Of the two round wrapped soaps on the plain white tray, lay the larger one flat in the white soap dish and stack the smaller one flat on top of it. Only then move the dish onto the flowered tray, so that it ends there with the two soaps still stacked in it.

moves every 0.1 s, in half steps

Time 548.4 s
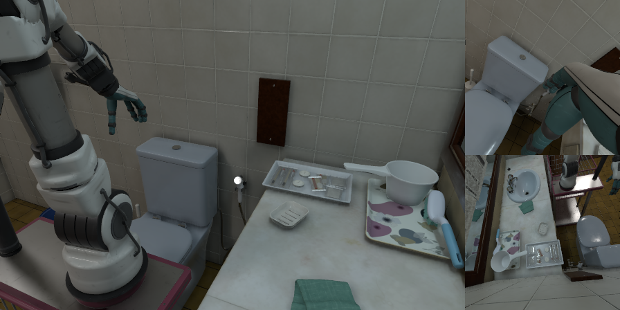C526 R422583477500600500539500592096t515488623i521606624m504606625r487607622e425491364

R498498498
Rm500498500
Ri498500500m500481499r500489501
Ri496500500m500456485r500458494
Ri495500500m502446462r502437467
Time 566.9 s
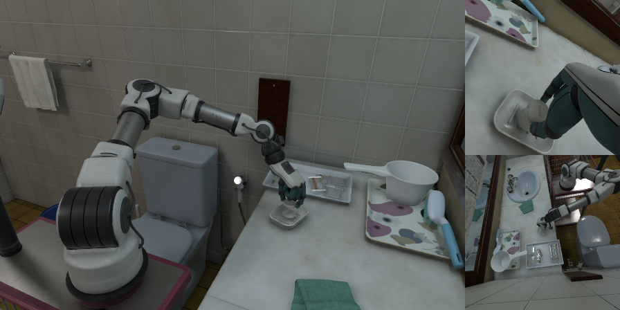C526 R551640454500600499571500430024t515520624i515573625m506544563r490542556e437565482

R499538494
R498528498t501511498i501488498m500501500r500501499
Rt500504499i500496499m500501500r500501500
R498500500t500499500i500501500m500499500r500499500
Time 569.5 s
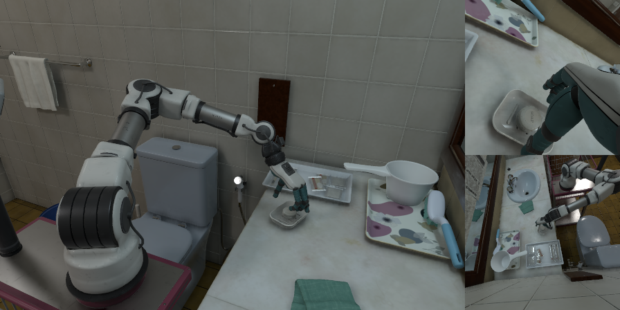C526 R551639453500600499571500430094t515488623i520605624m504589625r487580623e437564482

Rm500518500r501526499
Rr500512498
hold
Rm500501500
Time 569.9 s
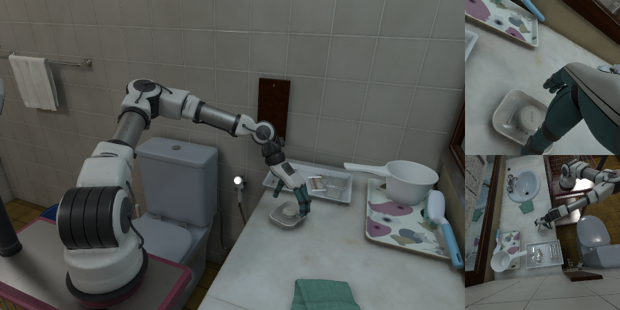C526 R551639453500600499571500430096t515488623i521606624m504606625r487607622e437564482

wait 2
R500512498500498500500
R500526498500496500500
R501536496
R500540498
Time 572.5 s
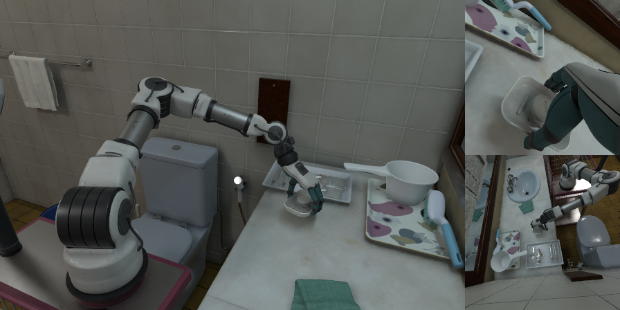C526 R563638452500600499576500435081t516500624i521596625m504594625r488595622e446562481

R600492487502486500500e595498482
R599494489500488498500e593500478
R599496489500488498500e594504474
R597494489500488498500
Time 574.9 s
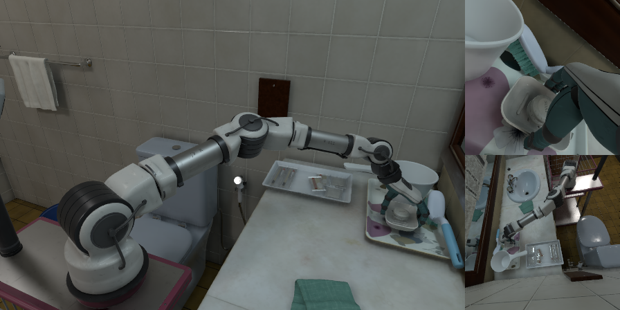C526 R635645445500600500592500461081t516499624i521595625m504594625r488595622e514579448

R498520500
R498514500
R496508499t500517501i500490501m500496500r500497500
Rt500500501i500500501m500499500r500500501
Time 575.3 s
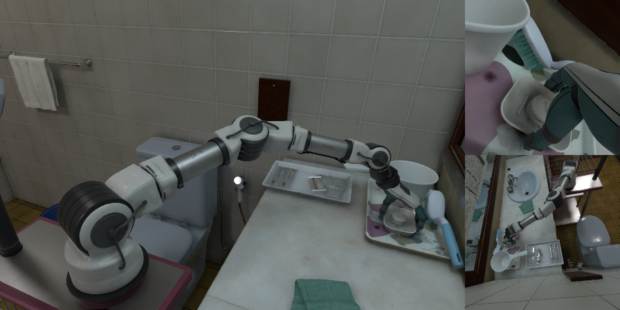C526 R635650445500600500592500461082t515498624i521596625m504594625r487595622e514582448

Rt500498500i500502500m500502500r500502500
Rt500497500i500504500m500505500r500504500
Rt500492499i500508499m500511500r500510500
Rt500490498i500508499m500510500r500509500
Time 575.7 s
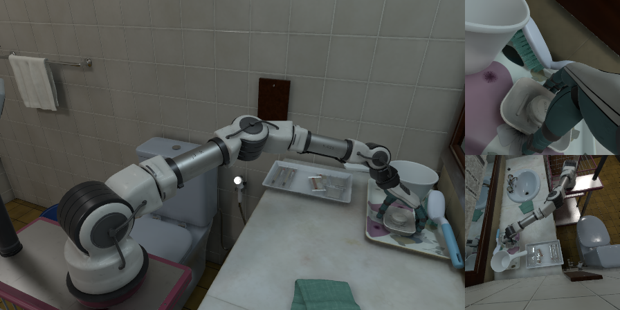C526 R635650445500600500592500461096t515490624i521604625m504603626r487603622e514582448

Rt500495499i500504499
Rr500502499
R498488498
R498472498t500501500i500499500
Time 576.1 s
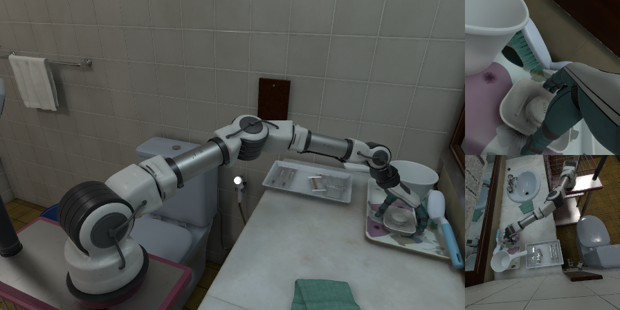C526 R635649445500600500592500461096t515487623i521606624m504606626r487607621e514581448

R496450499
R492428499
R481418495e482456509
R468418488e468448519
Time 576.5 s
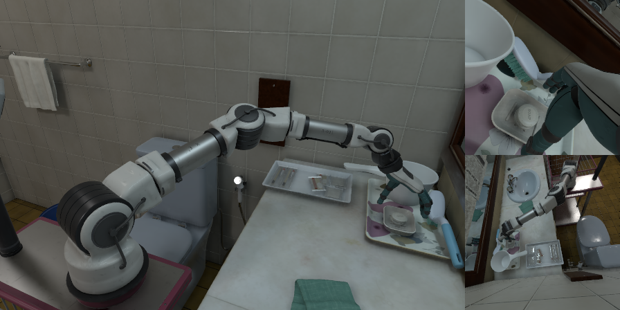C526 R633634444500600500592500461096t515488623i521606624m504606626r487607621e511573449

R454424484
R446434482
R450448485
R464460488
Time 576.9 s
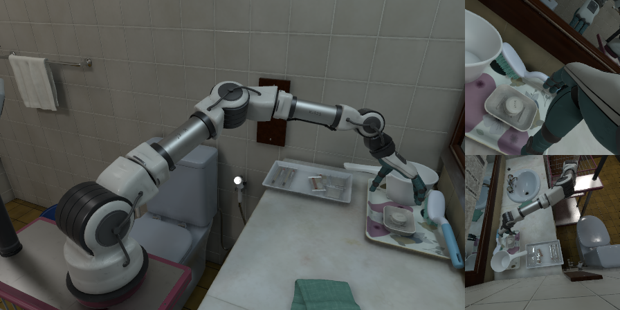C526 R623621441500600500592500461096t515488623i521606624m504606626r487607621e501560454

R479478492
R489490496
hold
hold
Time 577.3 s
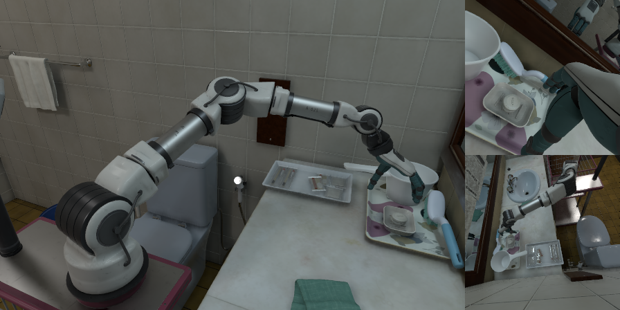C526 R621620440500600500592500461096t515488623i521606624m504606626r487607621e499557454

hold
hold
hold
hold
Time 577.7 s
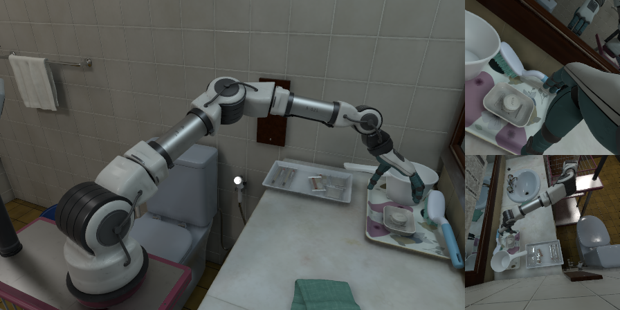C526 R621620440500600500592500461096t515488623i521606624m504606626r487607621e499557454

R498496500
hold
hold
hold
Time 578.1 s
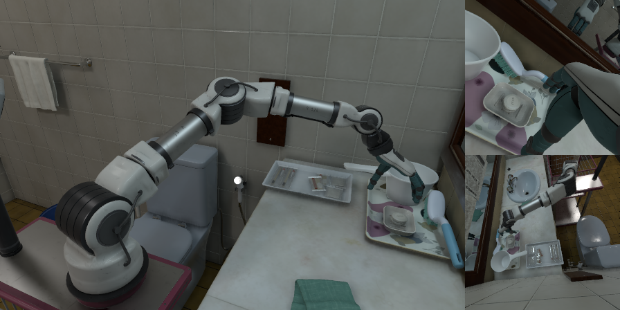C526 R621620440500600500592500461096t515488623i521606624m504606626r487607621e499557454

done
